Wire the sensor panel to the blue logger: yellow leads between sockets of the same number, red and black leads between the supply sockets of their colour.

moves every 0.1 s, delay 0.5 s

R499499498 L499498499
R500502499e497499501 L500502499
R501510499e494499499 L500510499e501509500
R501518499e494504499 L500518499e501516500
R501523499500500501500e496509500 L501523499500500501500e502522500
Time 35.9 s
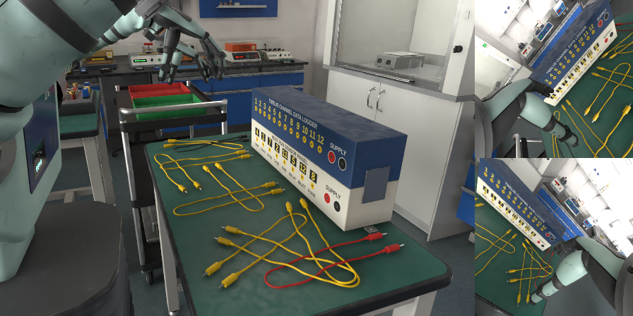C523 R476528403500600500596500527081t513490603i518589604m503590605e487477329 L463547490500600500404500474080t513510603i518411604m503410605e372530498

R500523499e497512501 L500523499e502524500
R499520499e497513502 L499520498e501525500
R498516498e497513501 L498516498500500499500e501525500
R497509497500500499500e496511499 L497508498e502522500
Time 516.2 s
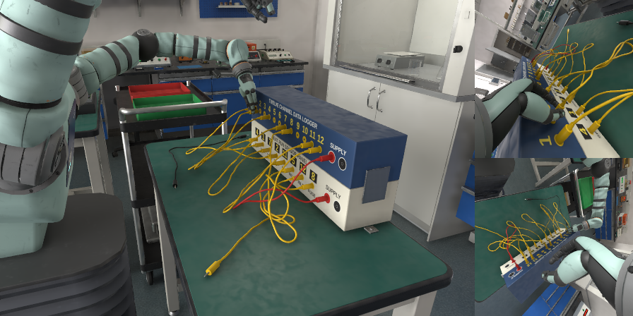C523 R510504422556580480469543585009t513524604i513554605m505537563e458475352 L508576521522598502470505595000t514469605i514450605m506462553e423527527

hold
hold
L499499499t498492497i500508497
L497498497t499500500i500501500
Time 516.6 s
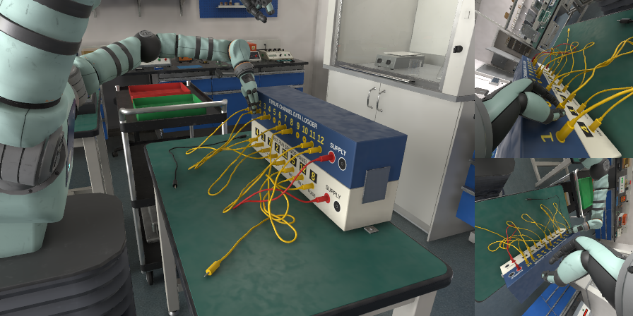C523 R510504422556580480469543585009t513524604i513554605m505537563e458475352 L509576522521598501470505595000t515469605i515450606m506462552e426527526

Lt500501500i500499500
L498498498t501501500i501498500
Lt500501500i500498500
Lt500502500i500497500
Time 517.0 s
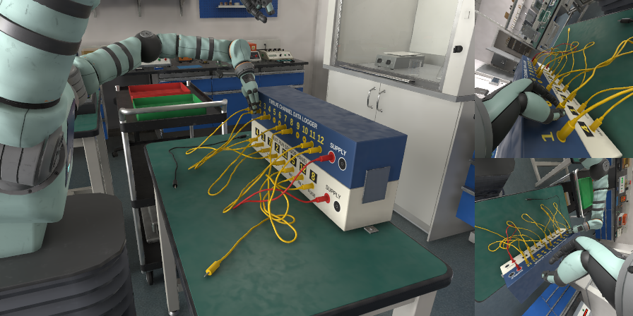C523 R510504422556580480469543585009t513524604i513554605m505537563e458475352 L509576522521598501470505595000t515469605i515450606m506462552e426528526

L497499498502499496500t499507500i499495500m500501504
L496500497503497492500i499497500m500501505e485496508
L494499497504495489500t499504500i499499500m499500505
L493499496506494487500t499501500m499500505
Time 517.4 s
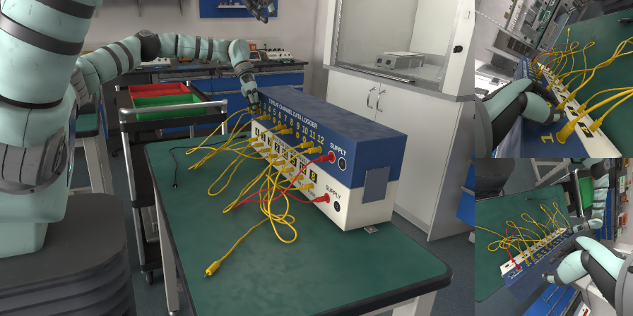C523 R510504422556580480469543585009t513524604i513554605m505537563e458475352 L509576521522598502470505595004t515471605i515447606m506462552e425527527

L493499495506495486500i499500500m500500505
L493500496506495486500m500500502
L494500496506494485500m500500502
L494500495506495486500
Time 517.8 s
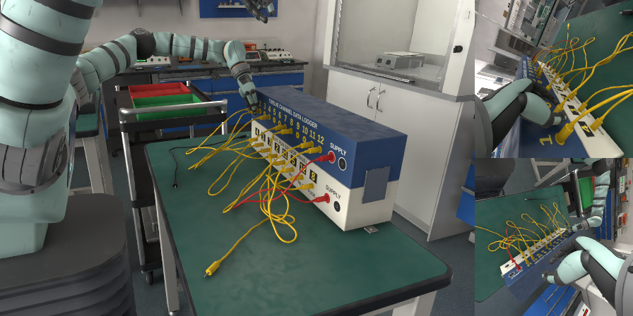C523 R510504422556580480469543585009t513524604i513554605m505537563e458475352 L508577521529595505467505594011t514477605i514443606m506463556e421526529

L494500496505496488500
L495499497504496490500m500500501
hold
hold
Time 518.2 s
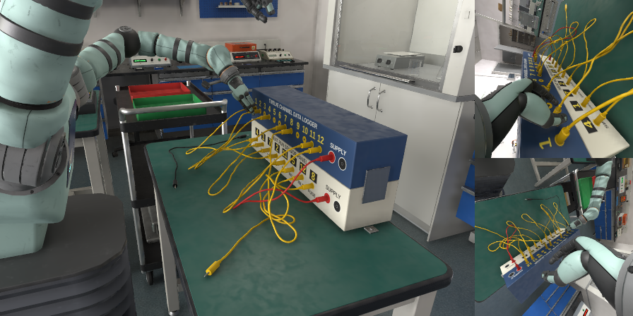C523 R510504422556580480469543585009t513524604i513554605m505537563e458475352 L506577520548586517460504592011t513477605i513443606m505463561e408524534

hold
L500499498t499496500i500504500
Lt499493500i500506500
Li500507500
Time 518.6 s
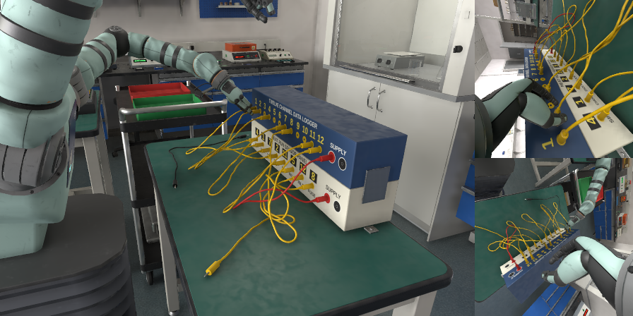C523 R510504422556580480469543585009t513524604i513554605m505537563e458475352 L504577520560575526455505589011t513477605i513443606m505464562e399524536

Lt500493500i501507500
L499498499t500494500i501507500
Lt500494499i501507499
Lt500497499i500504499
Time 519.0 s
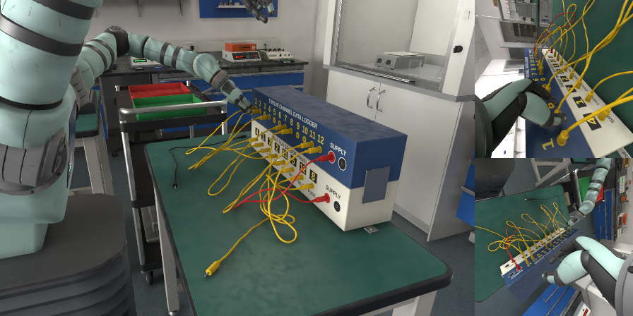C523 R510504422556580480469543585009t513524604i513554605m505537563e458475352 L505577519560575526455505589009t513476605i513445606m505464562e399524536

Lt500492497i501509497m500500499
Lt501488496i502513496m500500497
Lt501488496
Lt501488496i502513495m500500497
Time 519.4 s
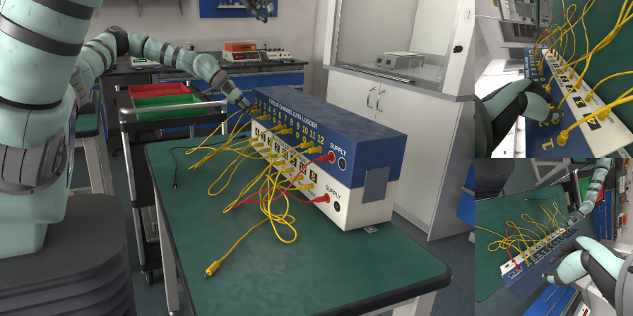C523 R510504422556580480469543585009t513524604i513554605m505537563e458475352 L504577520560575526455505589000t513468605i513452606m505464562e399524536

Lt501487496m500500497
Li502513495
Lm500500497
hold
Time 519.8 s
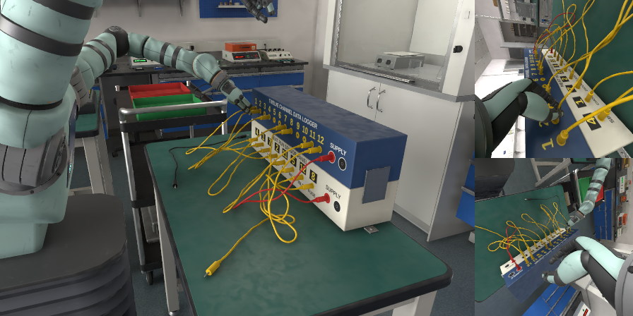C523 R510504422556580480469543585009t513524604i513554605m505537563e458475352 L504577520560575526455505589000t512467605i513454606m505464560e399524536

L501497499499500501500t502487495m500500497
L502496500499500503500
L504497501
L507499502500500501500m500499499
L508499503
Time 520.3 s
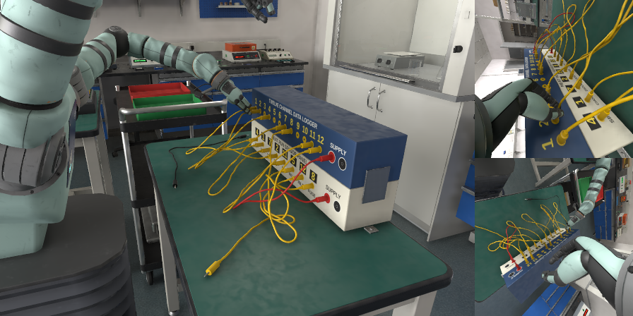C523 R510504422556580480469543585009t513524604i513554605m505537563e458475352 L504577520560575526455505589000t512467605i513454606m505463557e399524536

L508499503
hold
hold
L505499503
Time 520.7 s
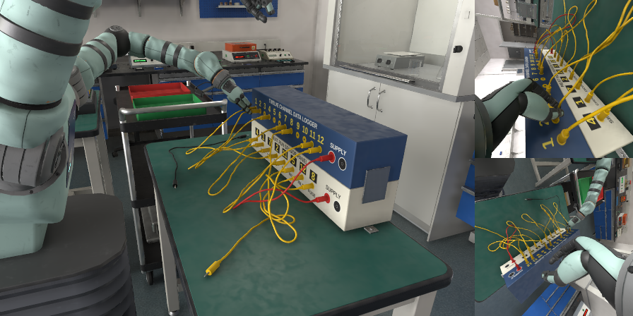C523 R510504422556580480469543585009t513524604i513554605m505537563e458475352 L505577520558578525455505589000t513467605i513454606m505463554e401524536

hold
hold
L502498501
L500497500
